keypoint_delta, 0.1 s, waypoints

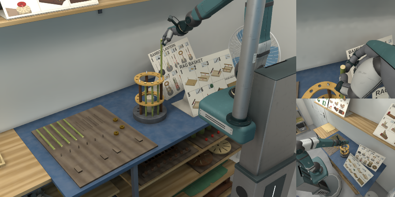R 59 508 1480, -61 79 -1, -1 1 100, 0, tips 18 36 106, 19 55 108, 7 45 63. Base. Camera 1764, -1 48 88, 100 2 0

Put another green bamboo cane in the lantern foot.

R501506501500500500500500500t501508496i501492495m500499500 B500500500
